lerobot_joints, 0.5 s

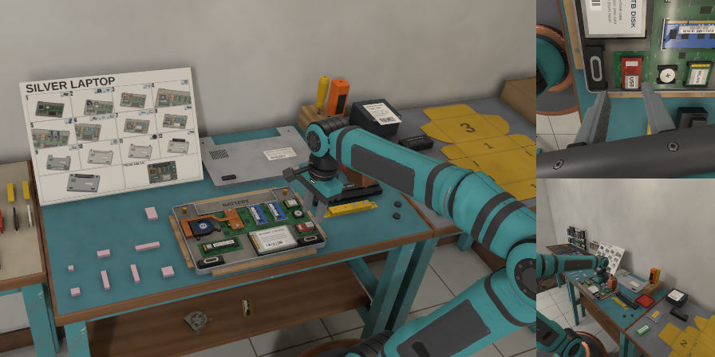R joints -4 -26 131 0 75 89, 381 21 71, 0 1 -100, 100 8 0, 36. Camera -431 732 994, 65 -45 -62, -50 -86 11
{"j1.pos": -3.6, "j2.pos": -26.0, "j3.pos": 131.1, "j4.pos": 0.3, "j5.pos": 74.9, "j6.pos": 88.6, "grip.pos": 33}

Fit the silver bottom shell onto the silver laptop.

{"j1.pos": 6.6, "j2.pos": -13.9, "j3.pos": 122.2, "j4.pos": -0.1, "j5.pos": 71.6, "j6.pos": 39.8, "grip.pos": 47}
